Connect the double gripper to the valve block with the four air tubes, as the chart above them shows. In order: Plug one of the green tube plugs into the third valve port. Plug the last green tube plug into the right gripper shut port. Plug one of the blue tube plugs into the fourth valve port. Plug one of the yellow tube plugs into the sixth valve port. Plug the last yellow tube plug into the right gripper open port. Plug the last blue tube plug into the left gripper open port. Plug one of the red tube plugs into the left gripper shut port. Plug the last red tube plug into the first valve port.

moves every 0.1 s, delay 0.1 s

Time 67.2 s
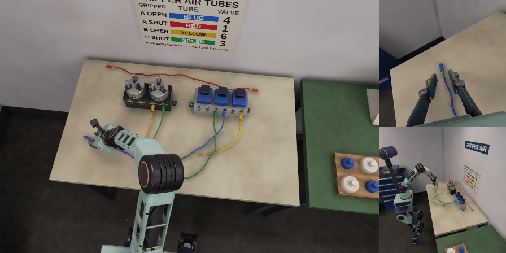C567 R395784356441577526540500592036e479667293

R479511508499496500500
R480512508500496500495
R486513506500497500500
R494512503
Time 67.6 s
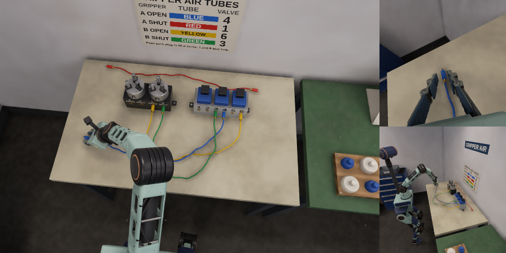C567 R388788359440577522535500594030e472672298

R499508501
R499505500
R499503500
hold
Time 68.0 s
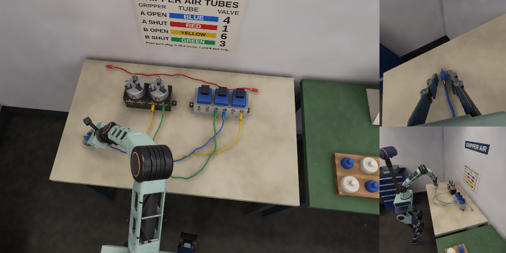C567 R386791360439577522534500594030e472675301

hold
R500502500500500500490
R500502500500500500490
R500502500500500500490
R500502501
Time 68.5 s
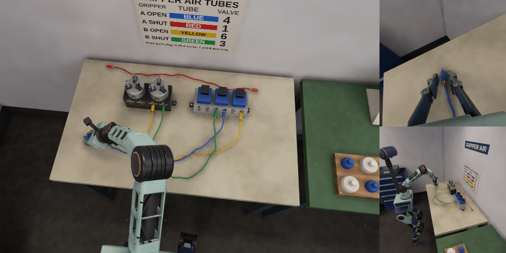C567 R386791360439576521534501594022e472675301

R500502501500501499504
R500501501500501499490
R500502501500500500490
R500502500500500500490
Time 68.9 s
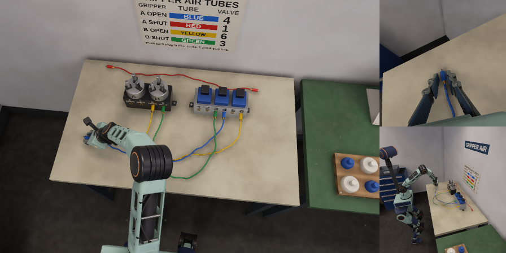C567 R386791360440577522534500594024e471675301

R501501501500500500482
hold
hold
R500501500
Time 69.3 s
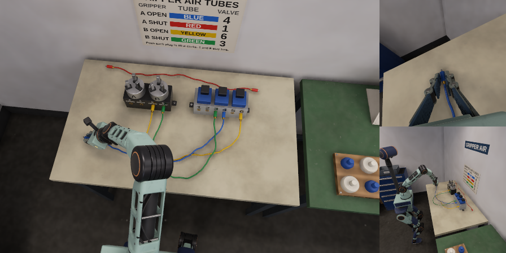C567 R386791360439577521534501594014e472675301

hold
hold
hold
R502492501500502500500
R505484503500505500500
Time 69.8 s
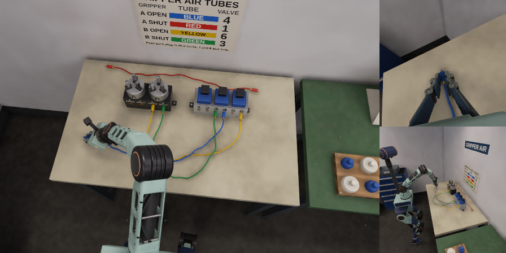C567 R386791360439577521534501594013e472675301

R511481505500511500500
R516484507500516500500
R518485509500518500500
R518487510500518500500
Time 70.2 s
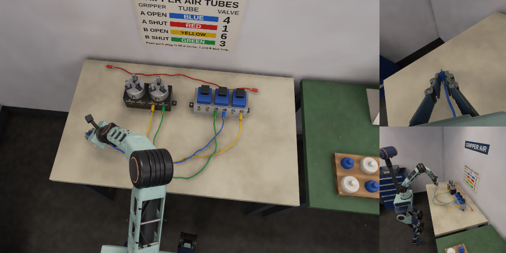C567 R390784362443576531548500588013e473668296

R518490510500518500500
R519492510500519500500
R521494511500519499500
R521496511500518499500
